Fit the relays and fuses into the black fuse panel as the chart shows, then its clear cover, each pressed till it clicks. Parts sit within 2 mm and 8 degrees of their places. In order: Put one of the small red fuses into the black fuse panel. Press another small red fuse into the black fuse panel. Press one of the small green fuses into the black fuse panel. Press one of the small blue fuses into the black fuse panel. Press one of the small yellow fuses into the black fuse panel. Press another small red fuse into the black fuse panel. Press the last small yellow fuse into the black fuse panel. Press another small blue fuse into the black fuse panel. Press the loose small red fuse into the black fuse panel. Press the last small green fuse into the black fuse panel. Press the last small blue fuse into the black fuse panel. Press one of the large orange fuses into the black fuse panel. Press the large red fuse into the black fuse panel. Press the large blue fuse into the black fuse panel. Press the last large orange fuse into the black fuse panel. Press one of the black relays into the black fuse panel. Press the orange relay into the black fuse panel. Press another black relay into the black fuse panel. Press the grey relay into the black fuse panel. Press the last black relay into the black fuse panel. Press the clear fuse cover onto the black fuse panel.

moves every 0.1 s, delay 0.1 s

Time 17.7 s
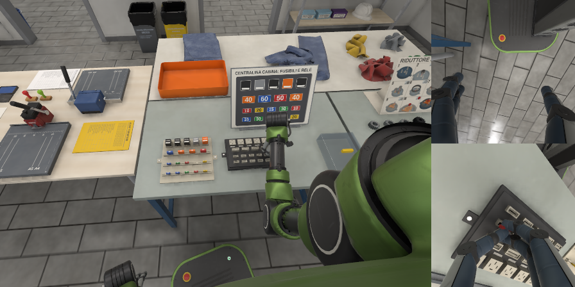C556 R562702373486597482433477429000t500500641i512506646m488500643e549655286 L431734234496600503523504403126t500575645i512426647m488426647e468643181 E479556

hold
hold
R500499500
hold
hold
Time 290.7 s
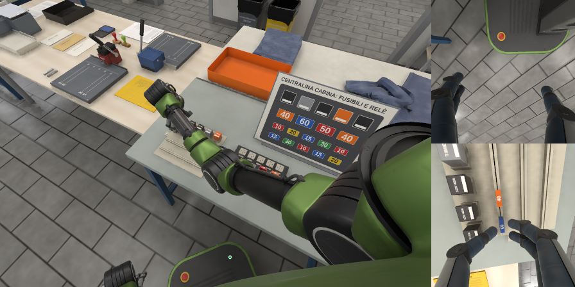C556 R458676390496600492451491413018t500482646i512517647m488516646e506631313 L431734233496600503523504403126t500575645i512426647m488426647e469642180 E479556

R501514499
hold
R501503499
hold
hold
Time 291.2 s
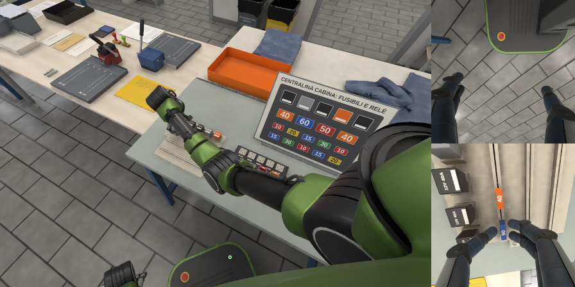C556 R458681390496600492451491413018t500482646i512517647m488516646e506631313 L431734233496600503523504403126t500575645i512426647m488426647e469642181 E479556

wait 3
R501499499
hold
hold
Rt500506500i500495500m500495500
hold
Rt500506500i500494500m500495500
Rt500506500i500494500m500495500
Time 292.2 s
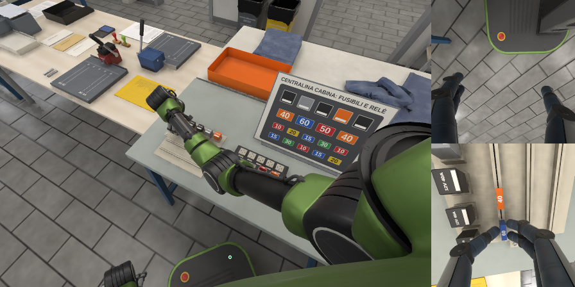C556 R458681390496600492451491413009t500487646i512513647m488513647e506632313 L431734233496600503523504403126t500575645i512426647m488426647e469643180 E479556

Rt500504500i500494500m500495500
Rt500506497i500496498m500496498
Rt500517491i500488494m500488494
Rt500526484i500480489m500481490
R501497500t500528483i500477488m500478489
